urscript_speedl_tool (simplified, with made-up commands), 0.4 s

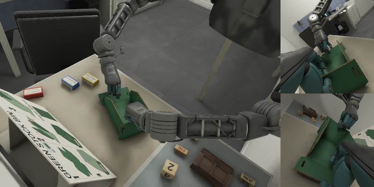R -27 679 623, 7 98 -19, 34 -20 -92, 31, tips 17 14 108, 16 77 107, 6 44 74, -10 40 66. L 58 618 439, -11 98 15, 53 19 -83, 0, tips 17 -33 107, 20 -48 106, 6 -45 63, -10 -43 56. Base. Camera 1503, 9 72 68, 99 -13 0

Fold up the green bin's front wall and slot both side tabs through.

right: speedl(in_tool([0.004, 0.054, -0.042, -0.44, 0.00, 0.01]), a=5)
right: rq_move(187)
right: set_thumb([-0.001, 0.003, -0.002])
right: set_index([0.000, 0.000, 0.000])
right: set_middle([0.000, 0.000, 0.000])
right: set_ring([0.000, 0.000, 0.000])
left: speedl(in_tool([0.000, 0.000, -0.001, 0.00, 0.00, 0.00]), a=5)
left: rq_move(255)
left: set_thumb([0.000, 0.000, 0.000])
left: set_index([0.000, 0.000, 0.000])
left: set_middle([0.000, 0.000, 0.000])
left: set_ring([0.000, 0.000, 0.000])
set_base([0.000, 0.000, 0.000])
